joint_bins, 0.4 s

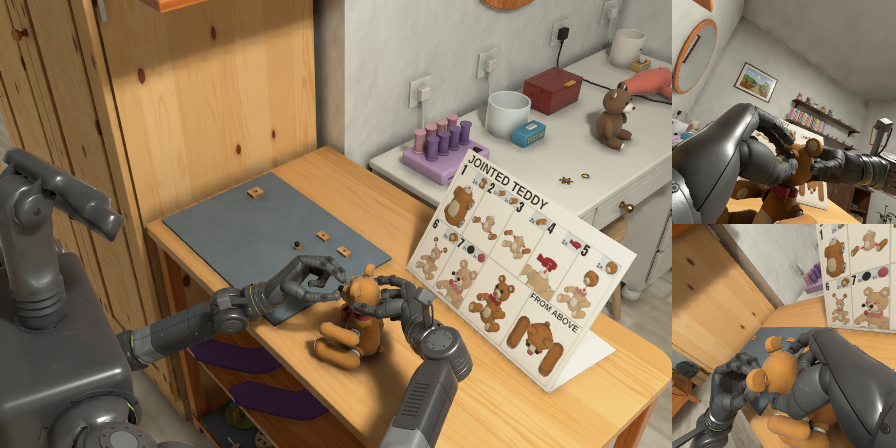R joints 67 28 -56 72 128 -54 10, 542 21 149, -52 81 -27, 84 54 0, 34, tips 14 19 124, 14 90 124, 6 45 63, -10 43 56, -22 41 51. L joints 11 13 -20 116 -2 -2 68, 506 64 155, 60 -80 -3, -59 -42 -69, 18, tips 15 -30 125, 24 -63 126, 6 -63 125, -10 -41 65, -22 -40 58. Torso joints 213. Base. Camera 27 -764 1028, 40 69 -61, 86 -51 -1

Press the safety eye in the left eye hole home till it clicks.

128 128 128 128 128 128 128 50 128 128 128 128 128 128 128 128 128 128 128 128 128 128 128 134 144 123 123 139 141 138 47 128 128 128 128 128 128 128 128 128 128 129 129 129 128 129 128 128 128 128
